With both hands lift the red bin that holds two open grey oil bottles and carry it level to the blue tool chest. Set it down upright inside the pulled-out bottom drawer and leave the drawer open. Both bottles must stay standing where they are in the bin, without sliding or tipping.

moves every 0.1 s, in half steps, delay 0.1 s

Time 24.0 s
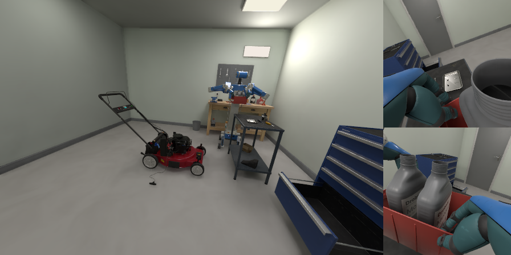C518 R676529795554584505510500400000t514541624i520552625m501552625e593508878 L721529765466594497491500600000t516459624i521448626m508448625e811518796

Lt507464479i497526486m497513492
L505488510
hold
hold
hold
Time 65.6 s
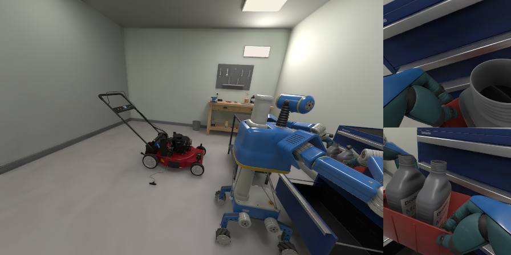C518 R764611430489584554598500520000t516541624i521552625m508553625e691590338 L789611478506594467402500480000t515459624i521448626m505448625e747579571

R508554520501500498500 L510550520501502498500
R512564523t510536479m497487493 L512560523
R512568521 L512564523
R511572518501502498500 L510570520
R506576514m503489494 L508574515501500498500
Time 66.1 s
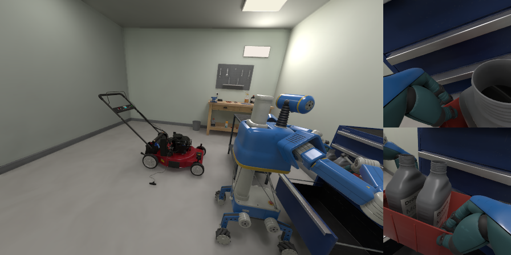C518 R767627435490583554598499520000t516541624i520552625m502553625e693600341 L792626482506594467402500481000t515459624i521448626m505448625e743585575

R502582507e493544515 L501578509e489542501
R499586502e489542513 L497584503e490544497
R498586499e487542515 L495586503e492546493
R498588499e486542517 L496588501e490550491
R496588499e488540517 L496586501e489550488
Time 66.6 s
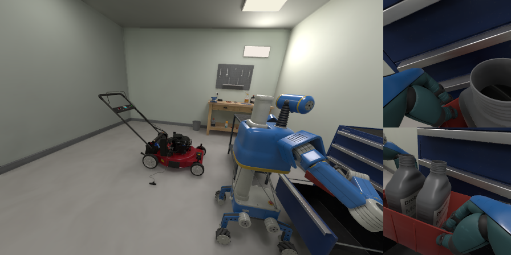C518 R769654437490583554598499519000t517541624i521552625m505553625e690615347 L794653484507594468402501481000t515459624i521448626m505448625e739600575

R496588499e489540520 L496586501e488548486
R498588499e493538523 L496586501e488548486
R500590500m500487493e496536524 L496588501e487548481
R503586499e503532524 L500584500e490548480
R507578498 L506580500e491544476
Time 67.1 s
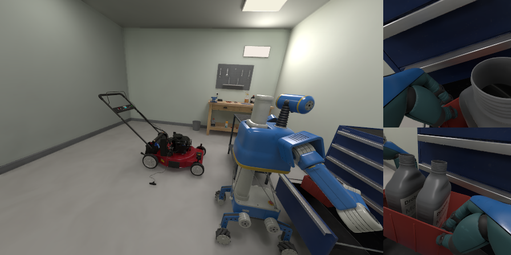C518 R769677437490583554598499519000t517541624i521552625m505553625e688623351 L794676484507594468402501481000t515459624i521448626m505448625e736611572

R518572497 L515574499e497540470
R527568494 L524568497e503534465
R533568494 L529566495e505534459
R533566494 L531564495e505534458
R533566494 L531564495e507532454
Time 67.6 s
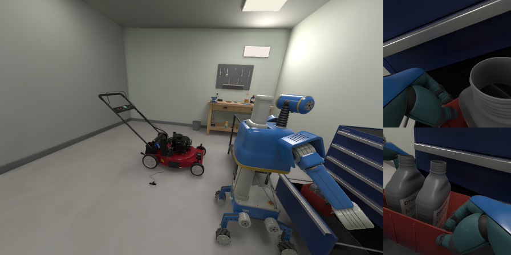C518 R774699436490583554598499520000t517541624i521552625m505553625e694628358 L799699484507594468402501481000t515459624i521448626m505448625e735621564

R533566494 L531564495e508532448
R532566493 L529564495e505532445
R527566496 L525564495e500536443
R516566497 L513562498e496534446
R507560498 L504558499e495530450
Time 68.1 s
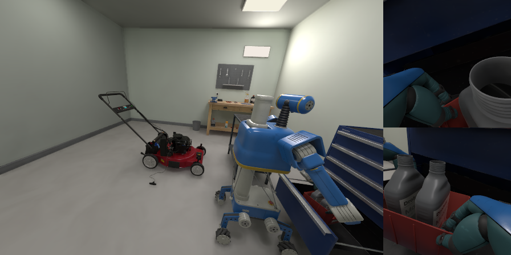C518 R783719435490583554598499519000t517541624i521552625m505553625e701636372 L807719483507594468402500481000t515459624i521448626m505448625e735630550

R500548500 L498546499e493524456
R498536499 L498532499e495520465
R500524500t508536479m500488494 L498522499e497516470
R501520498 L498516499e498514474
R503516499 L500514500e498510474
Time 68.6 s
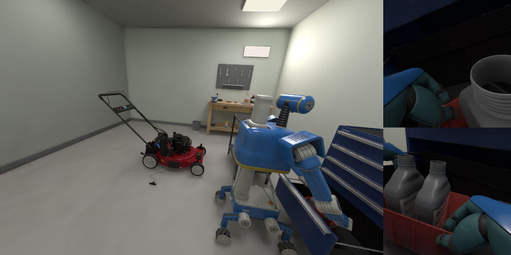C518 R783734435490583555598499520000t516541624i521552625m505553625e701644388 L808733482507594468402501481000t515459624i521448626m505448625e733637540

R500514500 L500512500e498510474
R500510500 L498508499e499508479
R498506499 L496504499e501506484
Le501504490
Re510500516 L496500501
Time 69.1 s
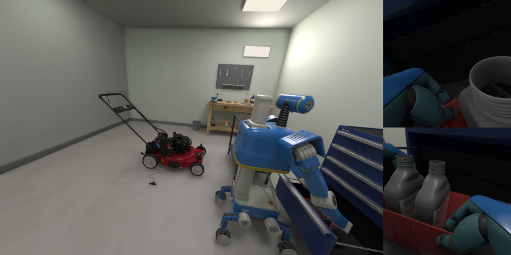C518 R784738435491583555598498519000t516541624i521552625m504553625e705644397 L808738482508594467402501481000t515459624i521448626m505448625e732639534

Re508500513
Re507502511
Re507502511
Re507500511
R497508501t506528486i499484492m500491495e507500511 L496506499t504473487i497522489m499505498
Rt502510497i500494498m500497499 Lt501490497i499508497m500502499
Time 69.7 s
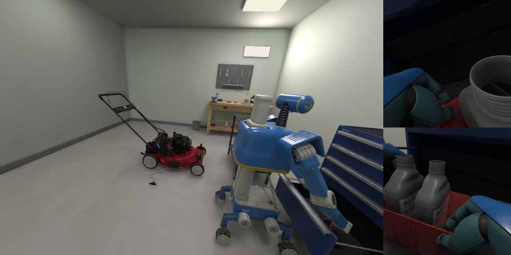C518 R784738435491583555598498520000t516541624i521552625m504552625e706644398 L808738482508594467402501481000t516459624i521448626m505448625e732639534

R496506501t500499500i500501500m500501500 Lt500501500i500499500m500499500
Rt500498499i500504500m500504500 Lt500503500i500497500m501497500
Rt500496499i500506500m500506500 Lt500505500i500495500m501495500
Rt499487500i500516500m500516500 Lt500515500i500487499m500488500
Rt499486500m501513500 Lt500512500i500483498m500486500
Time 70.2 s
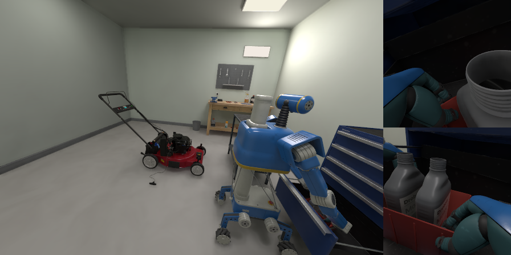C518 R784740435490583555598499519005t516536623i521556625m504557625e706644399 L808739482507594467402501481005t515463624i522444626m505444625e732639533

Rt499491500i500509500m500509500 Li499488499m499490500
Rt500497500m500502500 Lt500502500i499496500m499496500
Rt500501501
R499496497 Li500502501
R499490496 L499490504
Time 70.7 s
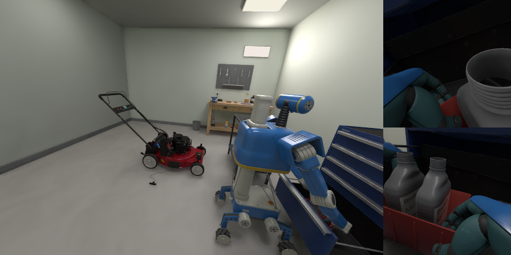C518 R784740435490583554598499519027t515526624i521567625m504568625e706644398 L808739482507594467402501481027t515474625i521431625m504432625e732639533

R501482490 L498482506i500501500
R501472484 L497468510
R503462478 L496456513
R499454477 L494448517
R495446477 L492444518e509472557
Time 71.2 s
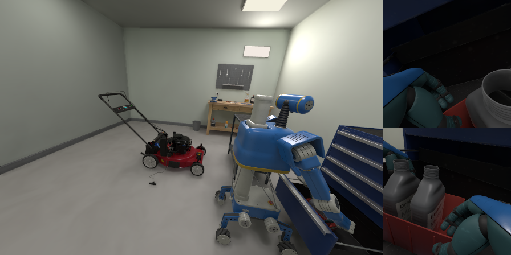C518 R784734431490584554598499519026t515527625i521567625m504568625e703644390 L807732485507594467402501481026t515474625i521433625m504432625e732637541

R485438482 L486438518e507466561
R473428487 L481430519e502464564
R465422491 L477426520e498462565
R464418495e489440412 L476422522e497460562
R464416495e494432420 L477422520e498458558
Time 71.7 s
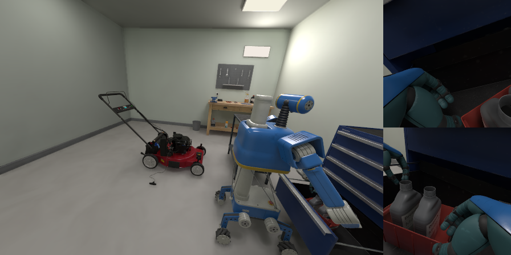C518 R779717427491584554598498519026t515527625i521567625m504568625e696636368 L803715490507594468402501481026t515474625i521433625m504432625e733629558

R463414497e493432430 L475420519e497456554
R462408500 L474412517e496452551
R461404504 L472406514e497448549
R461406504 L472408510e497448543
R463416503 L472416510e497452537
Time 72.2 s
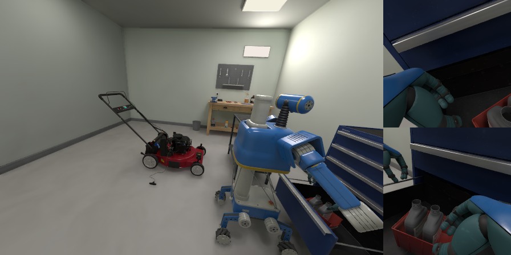C518 R768691426491584554598498519026t515527625i521567625m504568625e688619349 L795691495507594467402501481026t515474625i521433625m504432625e732614575

R472430501 L477430507
R479444501 L483444507
R485462501 L488462505
R491476503 L493476502
R495488503 L497488501
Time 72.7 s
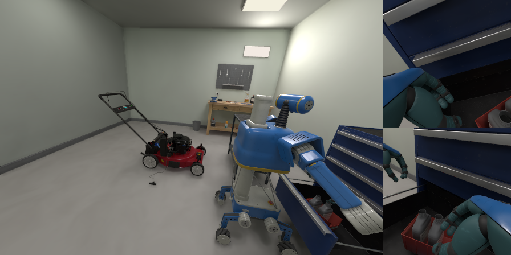C518 R763679426491584554598499519026t515527625i521567625m504568625e684614344 L791678496507594467402501481026t515474625i521433625m504432625e731607580

hold
hold
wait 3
R499496502 L503498499
R501496503
L503498499
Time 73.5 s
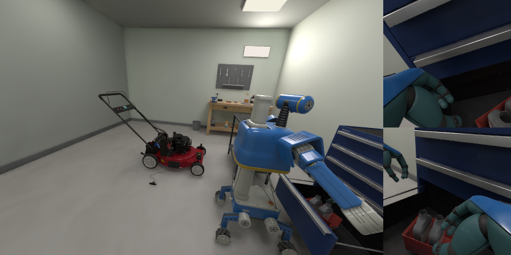C518 R763678427491583554598499519026t515527625i521567625m504568625e683614344 L792678496507594467402501481026t515474625i521433625m504432625e731606580

L500498500
hold
hold
hold
hold
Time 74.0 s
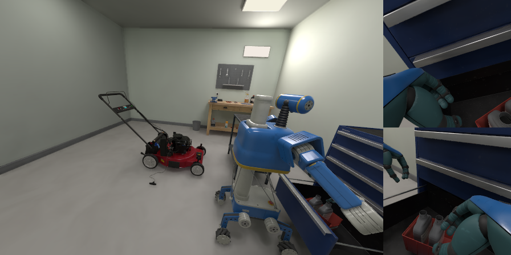C518 R763678427491583554598499519026t515527625i521567625m504568625e684614344 L792678496507594467402501481026t515474625i521433625m504432625e731607580

hold
hold
hold
hold
hold
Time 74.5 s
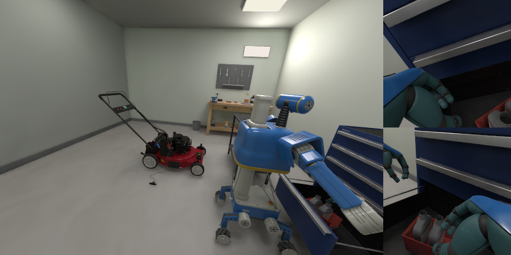C518 R763678427491583554598499519026t515527625i521567625m504568625e684614344 L792678496507594467402501481026t515474625i521433625m504432625e731607580

done
